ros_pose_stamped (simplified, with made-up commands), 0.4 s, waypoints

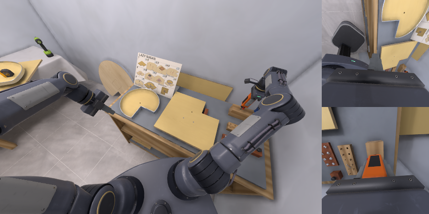R 372 -721 173, 0 0 -100, 74 -67 0, 42. L 415 148 290, 1 -42 -91, 64 -69 33, 0. Base. Head -14 52. Camera 45 -20 739, 60 -15 -79, -24 -97 0
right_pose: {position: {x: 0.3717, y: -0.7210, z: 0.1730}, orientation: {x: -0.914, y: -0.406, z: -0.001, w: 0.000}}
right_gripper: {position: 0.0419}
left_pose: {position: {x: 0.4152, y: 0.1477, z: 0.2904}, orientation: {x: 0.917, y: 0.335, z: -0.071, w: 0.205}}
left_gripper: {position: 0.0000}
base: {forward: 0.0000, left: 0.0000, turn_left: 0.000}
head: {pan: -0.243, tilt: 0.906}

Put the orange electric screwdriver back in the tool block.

right_pose: {position: {x: 0.3711, y: -0.7206, z: 0.1728}, orientation: {x: -0.915, y: -0.403, z: -0.001, w: 0.001}}
right_gripper: {position: 0.0619}
left_pose: {position: {x: 0.4151, y: 0.1483, z: 0.2904}, orientation: {x: 0.917, y: 0.335, z: -0.072, w: 0.205}}
